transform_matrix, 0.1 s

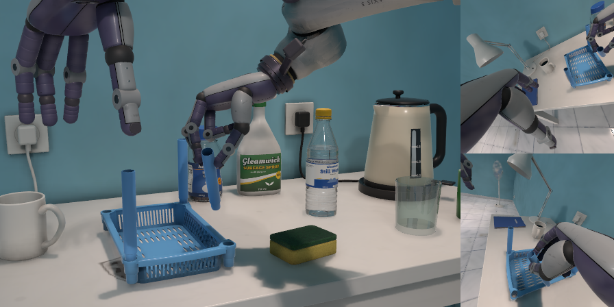R 691 65 169, -10 39 -92, 81 57 16, 13, tips 17 37 136, 24 67 138, 5 65 137, -11 27 71. L 553 309 261, 0 0 -100, -99 -12 0, 106, tips 17 12 136, 28 -115 137, 6 -116 138, -18 -116 134. Camera 105 503 310, 76 -62 -18, -63 -77 -1
right matrix: -0.582 0.807 -0.096 0.691 0.725 0.569 0.389 0.065 0.368 0.157 -0.916 0.169; gripper: 0.013; thumb: 0.017 0.037 0.136; index: 0.024 0.067 0.138; middle: 0.005 0.065 0.137; ring: -0.011 0.027 0.071
left matrix: 0.121 -0.993 0.000 0.553 -0.993 -0.121 0.000 0.309 0.000 0.000 -1.000 0.261; gripper: 0.106; thumb: 0.017 0.012 0.136; index: 0.028 -0.115 0.137; middle: 0.006 -0.116 0.138; ring: -0.018 -0.116 0.134

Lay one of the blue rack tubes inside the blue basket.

right matrix: -0.643 0.765 -0.017 0.703 0.735 0.623 0.267 0.069 0.215 0.160 -0.964 0.161; gripper: 0.000; thumb: 0.017 0.045 0.134; index: 0.023 0.061 0.136; middle: 0.005 0.062 0.136; ring: -0.011 0.028 0.071
left matrix: 0.120 -0.993 0.001 0.553 -0.993 -0.120 0.000 0.309 0.001 -0.001 -1.000 0.261
